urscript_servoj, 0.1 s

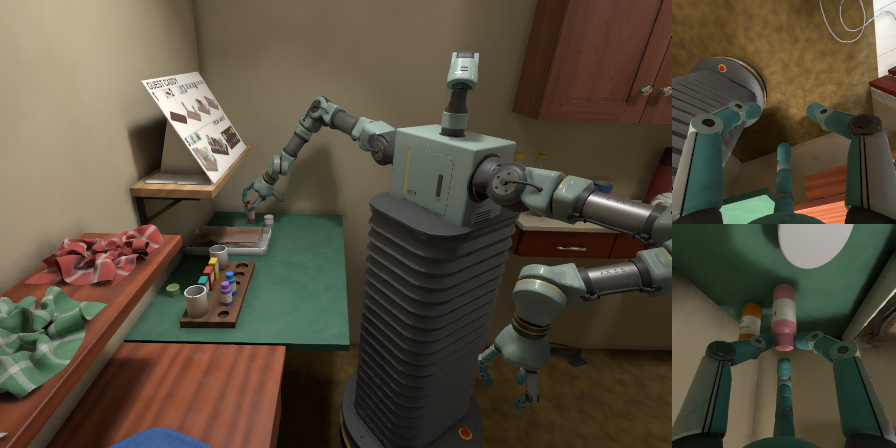R joints -4 104 -56 86 27 -13 56, 302 -784 889, 42 -44 -79, 90 31 30, 28, tips 0 -22 146, 19 11 147, -19 11 146. L joints 25 96 -53 138 95 -80 -50, 245 415 905, 0 0 -100, 50 87 0, 60, tips 0 38 146, 33 -19 146, -33 -19 146. Torso joints 410. Base. Camera 857 648 1511, -52 -74 -43, -82 57 4
servoj([-0.0781, 1.8150, -0.9703, 1.5002, 0.4667, -0.2228, 0.9806]) # right
rq_move(205) # right
set_thumb([0.000, -0.022, 0.146]) # right
set_index([0.019, 0.011, 0.147]) # right
set_middle([-0.019, 0.011, 0.146]) # right
servoj([0.4324, 1.6805, -0.9174, 2.4048, 1.6628, -1.3898, -0.8721]) # left
rq_move(148) # left
set_thumb([0.000, 0.038, 0.146]) # left
set_index([0.033, -0.019, 0.146]) # left
set_middle([-0.033, -0.019, 0.146]) # left
set_torso([0.410])
set_base([0.000, 0.000, 0.0000])

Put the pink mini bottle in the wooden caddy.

rq_move(208) # right
set_thumb([0.000, -0.020, 0.146]) # right
set_index([0.017, 0.011, 0.147]) # right
set_middle([-0.018, 0.010, 0.146]) # right
set_base([0.000, 0.000, 0.0001])
